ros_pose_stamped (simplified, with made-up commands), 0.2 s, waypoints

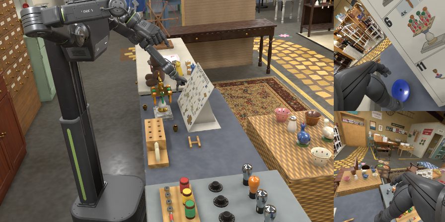R 502 -359 624, 21 44 -87, 90 -44 0, 53, tips 12 -5 104, 12 84 105, 5 37 62, -8 34 55, -18 33 50. L 467 479 53, 0 0 -100, -87 -50 0, 68, tips 13 1 104, 20 -80 106, 5 -80 105, -8 -33 56, -18 -33 50. Base. Camera 762 -1557 961, -18 87 -46, 98 17 -7
right_pose: {position: {x: 0.5018, y: -0.3591, z: 0.6235}, orientation: {x: -0.820, y: -0.514, z: -0.213, w: 0.132}}
right_gripper: {position: 0.0525}
right_thumb: {thumb_x: 0.0123, thumb_y: -0.0048, thumb_z: 0.1042}
right_index: {index_x: 0.0123, index_y: 0.0838, index_z: 0.1051}
right_middle: {middle_x: 0.0052, middle_y: 0.0368, middle_z: 0.0620}
right_ring: {ring_x: -0.0082, ring_y: 0.0340, ring_z: 0.0553}
right_little: {little_x: -0.0177, little_y: 0.0326, little_z: 0.0499}
left_pose: {position: {x: 0.4674, y: 0.4795, z: 0.0531}, orientation: {x: -0.865, y: 0.502, z: 0.001, w: 0.000}}
left_gripper: {position: 0.0684}
left_thumb: {thumb_x: 0.0130, thumb_y: 0.0011, thumb_z: 0.1044}
left_index: {index_x: 0.0199, index_y: -0.0796, index_z: 0.1055}
left_middle: {middle_x: 0.0051, middle_y: -0.0802, middle_z: 0.1050}
left_ring: {ring_x: -0.0081, ring_y: -0.0335, ring_z: 0.0558}
left_little: {little_x: -0.0176, little_y: -0.0328, little_z: 0.0497}
base: {forward: 0.0000, left: 0.0000, turn_left: 0.000}

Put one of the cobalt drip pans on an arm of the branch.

right_pose: {position: {x: 0.5021, y: -0.3589, z: 0.6235}, orientation: {x: -0.821, y: -0.514, z: -0.213, w: 0.133}}
right_gripper: {position: 0.0527}
right_thumb: {thumb_x: 0.0121, thumb_y: -0.0053, thumb_z: 0.1042}
right_index: {index_x: 0.0117, index_y: 0.0830, index_z: 0.1050}
right_middle: {middle_x: 0.0052, middle_y: 0.0369, middle_z: 0.0612}
right_little: {little_x: -0.0180, little_y: 0.0331, little_z: 0.0494}
left_pose: {position: {x: 0.4674, y: 0.4791, z: 0.0373}, orientation: {x: -0.867, y: 0.499, z: 0.001, w: 0.000}}
left_thumb: {thumb_x: 0.0131, thumb_y: 0.0010, thumb_z: 0.1044}
left_index: {index_x: 0.0198, index_y: -0.0796, index_z: 0.1055}
left_middle: {middle_x: 0.0051, middle_y: -0.0807, middle_z: 0.1054}
left_ring: {ring_x: -0.0084, ring_y: -0.0335, ring_z: 0.0551}
left_little: {little_x: -0.0179, little_y: -0.0333, little_z: 0.0492}
